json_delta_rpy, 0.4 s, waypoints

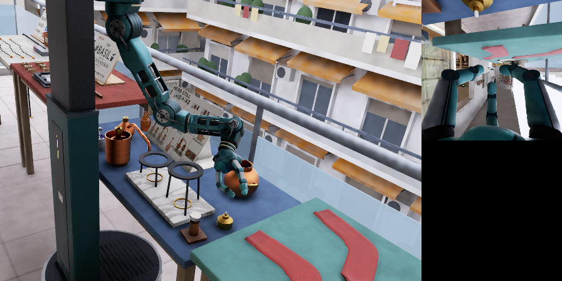R 246 -528 155, -20 -86 -47, 79 -42 44, 34, tips 0 -26 152, 22 13 152, -22 13 152. Base. Camera -559 -1304 822, 59 70 -41, 79 -60 11

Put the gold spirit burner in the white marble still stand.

{"arm": {"position": {"x": 0.1, "y": -0.3, "z": -38.8}, "grip": 0.24, "index": {"index_x": 0.5, "index_y": -0.2, "index_z": 0.1}, "middle": {"middle_x": -0.5, "middle_y": -0.2, "middle_z": 0.1}}}
